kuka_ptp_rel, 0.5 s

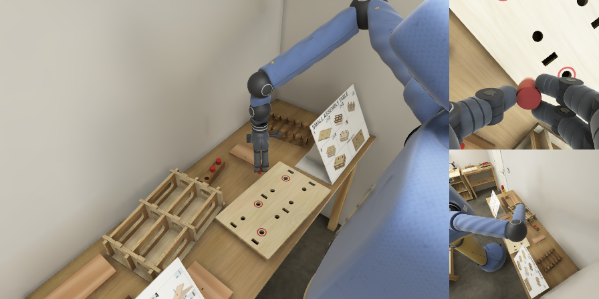R joints 102 43 -122 119 -64 0 22, 632 -231 175, -4 4 -100, -76 64 6, 15, tips 0 -18 175, 15 20 178, -15 19 177. Torso joints 855. Base. Camera 45 472 1083, 56 -49 -67, -70 -72 -5

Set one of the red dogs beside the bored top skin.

PTP_REL {A1 -5.51, A2 2.96, A3 -2.75, A4 2.48, A5 3.51, A6 -8.07, A7 1.05}
GRIP(0.5)
